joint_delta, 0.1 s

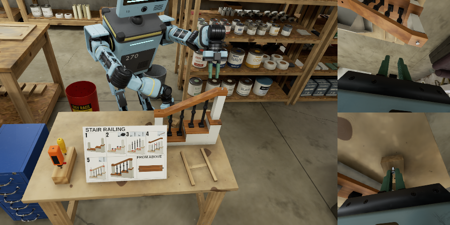R joints 108 7 -118 90 -112 54 -116, 476 27 54, 21 12 -97, -51 86 0, 10. L joints 119 3 -41 41 52 -96 0, 715 91 486, 41 -23 -88, 49 87 -1, 24. Torso joints 427. Base. Camera 1334 -673 1058, -59 47 -66, 58 81 7

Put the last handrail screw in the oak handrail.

R514505507515509510501491 L500500500501500500500500 B500500500
